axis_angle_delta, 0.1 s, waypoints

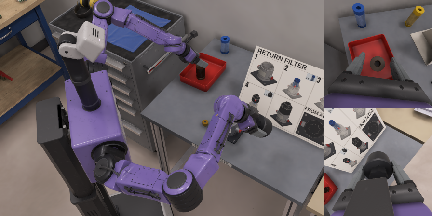R 611 -178 216, 61 7 -79, -8 -99 -15, 76. L 566 337 114, 63 11 -77, 17 -98 0, 72. Base. Camera 183 -886 1269, 8 65 -75, 96 -26 -11

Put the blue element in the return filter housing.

right position: -0.2 0.1 0.2; rotation: 0.23 0.84 0.49 0.6; gripper: 6.7
left position: 4.7 3.7 3.2; rotation: 0.12 -0.48 -0.87 0.2
base: 0.0 0.0 0.0
